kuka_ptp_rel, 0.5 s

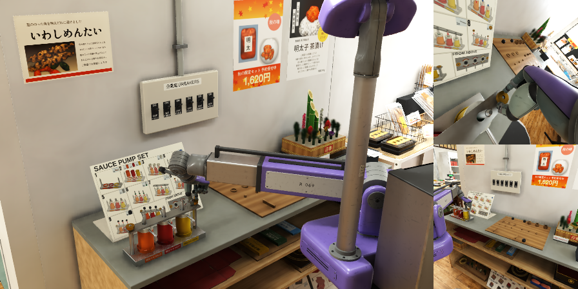R joints -53 92 150 -36 -100 101, 508 430 145, 0 0 -100, 63 -78 0, 6, tips 14 28 122, 16 65 123, 7 32 71, -8 28 65, -17 31 57. Torso joints 630. Base. Camera -859 899 925, 86 -35 -36, -38 -92 0

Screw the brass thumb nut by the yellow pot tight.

PTP_REL {A1 0.86, A2 0.15, A3 -54.9, A4 0.62, A5 17.60, A6 -23.50}
GRIP(9.4)
SET_thumb({thumb_x -3.0, thumb_y -15.6, thumb_z 3.0})
SET_index({index_x -1.1, index_y 15.7, index_z 3.2})
SET_middle({middle_x 0.0, middle_y 0.2, middle_z 0.9})
SET_ring({ring_x -0.4, ring_y 0.1, ring_z 1.2})
